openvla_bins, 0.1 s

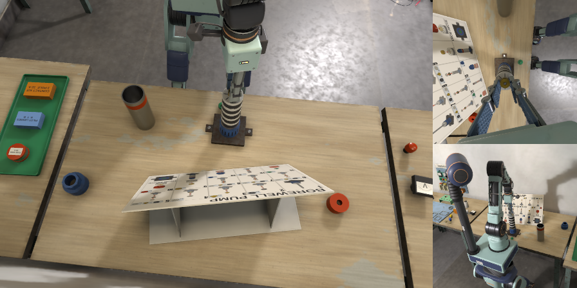R 40 -131 666, -1 39 92, -15 -91 38, 24. Base. Camera 784, 1 -40 -92

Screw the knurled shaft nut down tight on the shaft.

128 128 128 127 145 167 34 128 128 128
